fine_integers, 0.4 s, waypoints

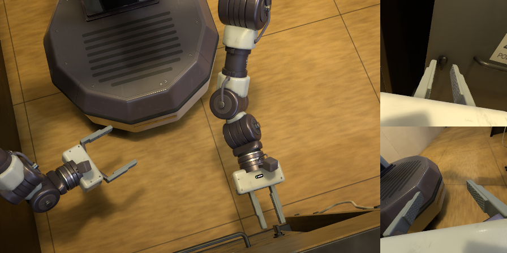R 356 -108 282, -33 87 -37, 94 35 -2, 104. L 660 191 396, 100 -1 0, -1 -100 0, 32. Camera 603 13 1276, -24 7 -97, 29 96 0
35635,-10804,28173,-11733,-16620,-7733,10399,66010,19117,39621,22146,-41,22150,3215

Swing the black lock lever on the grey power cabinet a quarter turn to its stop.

35606,-10797,28178,-11724,-16631,-7758,10400,67300,19150,39616,22203,-30,22117,3215
